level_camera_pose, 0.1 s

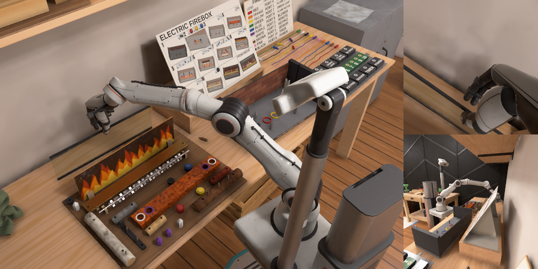R -408 1055 1175, -3 100 4, -69 -5 72, 25, tips 21 44 176, 33 89 178, 9 89 178, -14 58 94, -31 56 85. Base. Camera 1199, 0 68 73, 100 0 0
R398764544497600504431495572025t500500500i500500500m500500500r500500500l500500500 B500500500

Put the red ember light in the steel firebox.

R398757543497600504431495572025
